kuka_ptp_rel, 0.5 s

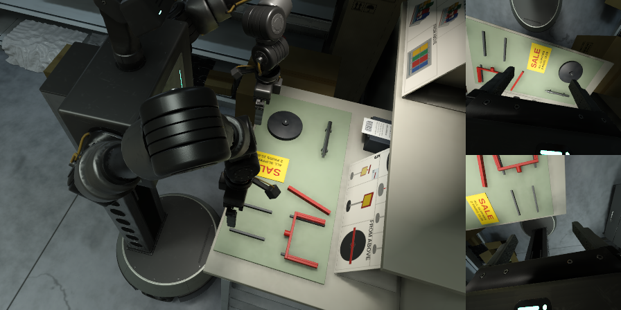R joints 146 10 -140 140 -30 15 -157, 351 -161 1160, 0 0 -100, 0 -100 0, 110. L joints 118 26 -93 142 -76 22 -152, 351 163 1172, 0 0 -100, 0 100 0, 110. Torso joints 846. Base. Camera 415 -561 1996, -11 54 -84, 97 24 3

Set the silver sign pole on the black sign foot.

R: PTP_REL {A1 -0.03, A2 0.06, A3 -0.06, A4 -0.02, A5 -0.03, A6 -0.01, A7 -0.10}
L: PTP_REL {A1 -0.07, A2 -0.08, A3 -0.03, A4 -0.10, A5 -0.02, A6 -0.06, A7 -0.04}
SET_base({forward 0.0, left 0.0, turn_left 7.20})
